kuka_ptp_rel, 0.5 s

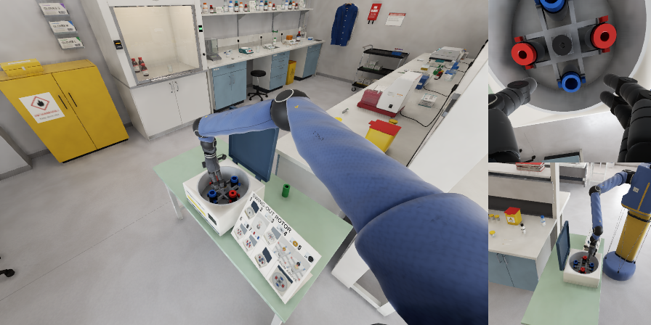R joints 89 5 -120 59 -63 14 -50, 930 -1 234, -1 -1 -100, -96 -29 1, 101, tips 0 -62 177, 15 61 179, -15 61 178. Torso joints 918. Base. Head -11 40. Camera 144 -19 1023, 75 -15 -65, -19 -98 0

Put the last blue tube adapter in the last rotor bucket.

PTP_REL {A1 4.99, A2 3.45, A3 -0.33, A4 2.96, A5 -1.45, A6 2.55, A7 -1.33}
GRIP(110.2)
